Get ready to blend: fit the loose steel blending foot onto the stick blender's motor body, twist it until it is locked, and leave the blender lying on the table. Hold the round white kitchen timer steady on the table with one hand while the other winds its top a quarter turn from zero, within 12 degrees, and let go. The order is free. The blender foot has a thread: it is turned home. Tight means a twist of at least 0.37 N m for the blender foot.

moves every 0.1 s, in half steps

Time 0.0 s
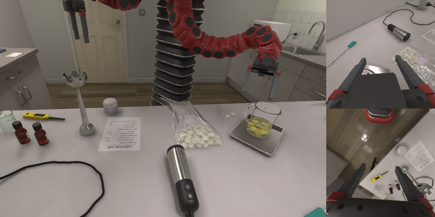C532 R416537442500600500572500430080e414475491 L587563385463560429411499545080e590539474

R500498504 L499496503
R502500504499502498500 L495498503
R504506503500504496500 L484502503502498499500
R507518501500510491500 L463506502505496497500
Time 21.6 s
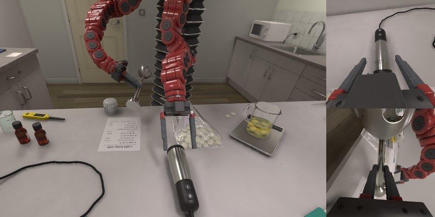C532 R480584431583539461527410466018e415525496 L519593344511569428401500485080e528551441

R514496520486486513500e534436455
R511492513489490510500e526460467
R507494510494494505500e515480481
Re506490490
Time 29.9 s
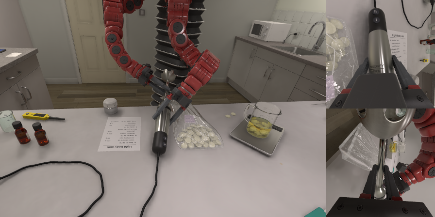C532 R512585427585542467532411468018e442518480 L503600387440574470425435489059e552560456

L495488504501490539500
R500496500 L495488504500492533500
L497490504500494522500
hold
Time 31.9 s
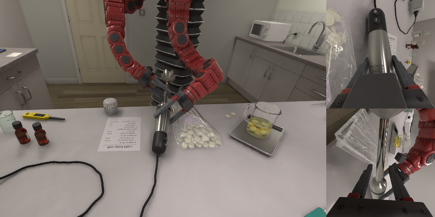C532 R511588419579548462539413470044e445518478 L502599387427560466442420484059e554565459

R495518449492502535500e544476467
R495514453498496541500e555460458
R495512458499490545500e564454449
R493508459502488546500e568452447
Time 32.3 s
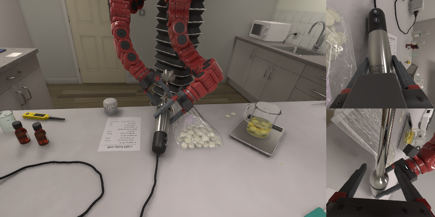C532 R510591411568563462557422473076e453513471 L502599387427560466442420484059e554565459

R496506464506486544500e567462450
R496506469507486541500
R492506475506488535500
R489506486504492527500
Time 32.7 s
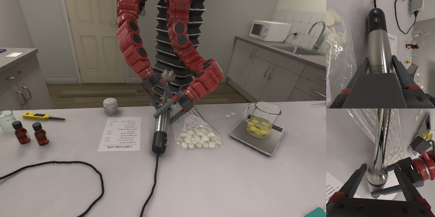C532 R510593404555578469575438477076e463508464 L502599387427560466442420484059e554566459

R490504494502496517460
R494502501501500511460
R498498501500500504460
R498496501499500503460
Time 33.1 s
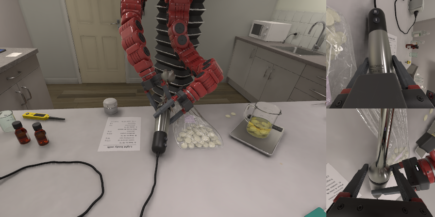C532 R509594403549582471580445477060e466508463 L502599387427560466442420484059e554566459

R501494502498500501460
R501494502497500499490
R501494502497500499490
R501494502499500498490
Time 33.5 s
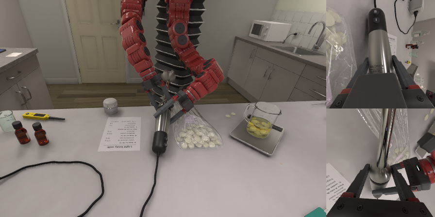C532 R509594403549582471580445477058e466508463 L503599387427560466442420484059e554566459

hold
hold
hold
hold
R501494502497502493500
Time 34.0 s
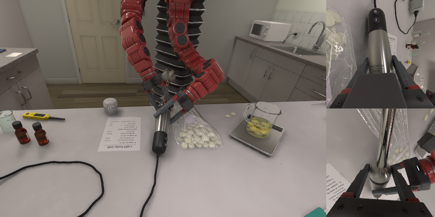C532 R509594403549583472580445477058e466509463 L502599387427560467442420484059e554566459

R503494501497504484500
R504494503497508470500
R504494503497510461500
R504492503495512458500
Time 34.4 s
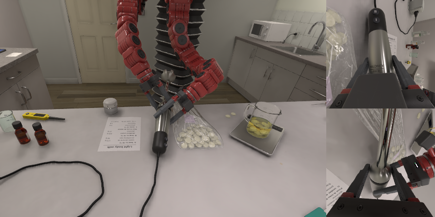C532 R509594403558575468571434475058e460512464 L503599387428560466442421484059e554566459

R504492503496514455500
R504492503496514455500
R504492503496514455500
R504490503496512455500
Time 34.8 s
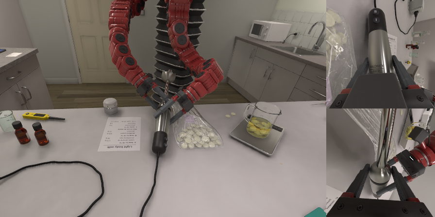C532 R509593402572558462551418473058e450524468 L502599387428560466441421484059e554566459

R504492503496512455500
R504490503498512459500
R502492504498510463500
R501492502499510470500
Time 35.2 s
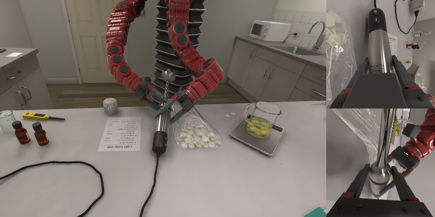C532 R510593402581539456529409471058e445539475 L503599387428561467441421484059e554565459

R502494504499508474500
R502496504498506479500
R500496504498506481500
R501496506498506483500e514526506
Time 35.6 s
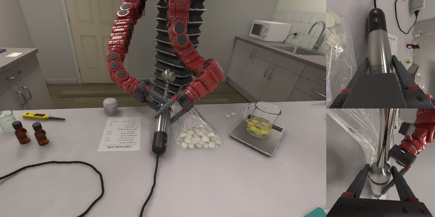C532 R510592402584529453516405472058e446550479 L502599386428561467440421484059e554565459

R500494504499506485500
Re514508502
R500492504
R500492509
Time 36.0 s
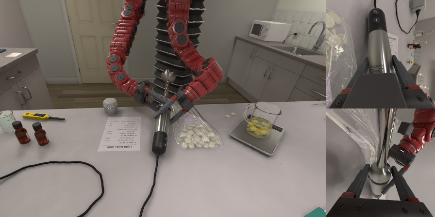C532 R510593402584525452512405472058e448551479 L503599386429562467439422485059e553565459

R501490511
hold
R501492511
hold
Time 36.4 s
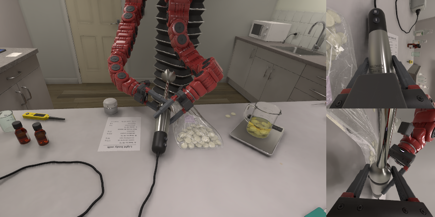C532 R510592402584525452512405472058e449555482 L502599387429562467439422485059e553565459

hold
hold
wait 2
R502492508500500496522
R502492508499500498500
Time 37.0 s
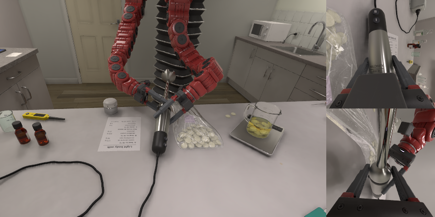C532 R510592402584526452513405472058e449555482 L502599387429562467439422484059e553565459

R502492508500500500500
R499496507501500502500
R497496508
R493494508499498503500
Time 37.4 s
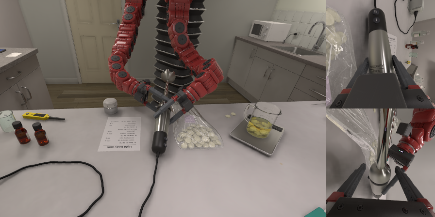C532 R510592403584527452514405471080e449555483 L502599387427560466442420484059e553565459

R479490512
R464484517
R444476523 L501494502
R430464525 L503494496498500496500
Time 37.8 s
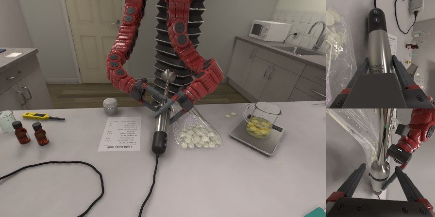C532 R505590405584528453515405472080e446558486 L502599387427560467442420484059e553565459

R419450526 L507494483497500490500
R416438528 L512494465498498481500
R417428522 L518496445496498473500
R425428520 L524496426493496463500
